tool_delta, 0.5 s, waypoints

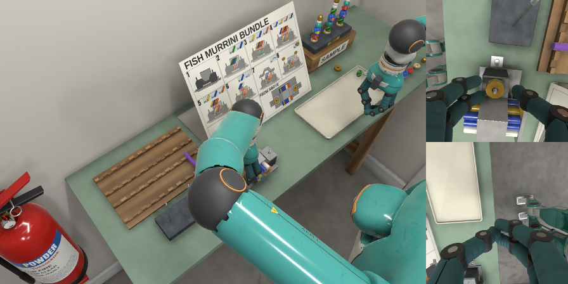R 416 760 638, 0 100 0, 61 0 -79, 0, tips 0 -3 145, 12 5 146, -12 5 146. L 70 861 502, 0 100 -1, -66 0 75, 37, tips 0 29 146, 12 -28 147, -12 -23 146. Base. Camera 933, 0 82 57, 100 0 0

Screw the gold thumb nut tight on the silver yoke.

R500500500t500502500i500499499m500499500 L500500500500500490482t500490500i500509500m500509500 B500500500
